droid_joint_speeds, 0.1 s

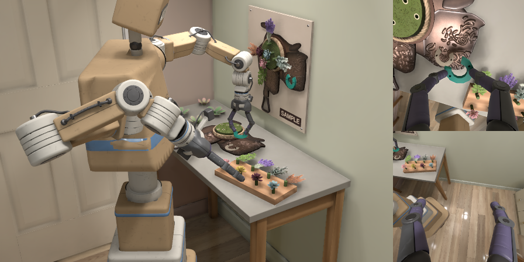R joints 77 121 -45 139 -57 36 -173, 263 -391 411, 53 42 -74, 61 -79 -2, 126, tips 0 -74 146, 0 74 147. L joints 88 62 -110 85 -67 2 -99, 360 474 104, -2 -2 -100, 85 -53 0, 42, tips 0 29 146, 0 -30 146. Torso joints 553. Base. Camera 256 -1435 983, -4 91 -42, 100 3 -3

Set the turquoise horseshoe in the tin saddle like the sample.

[0.00, 0.00, 0.00, 0.00, 0.00, 0.00, 0.00, 0.00, 0.000, 0.000, 0.000, 0.000, 0.000, 0.000, 0.04, 0.15, -0.09, 0.19, 0.03, -0.06, -0.72, 0.78, 0.000, 0.000, 0.000, 0.000, 0.000, 0.000, 0.000, 0.000, 0.000, 0.00]
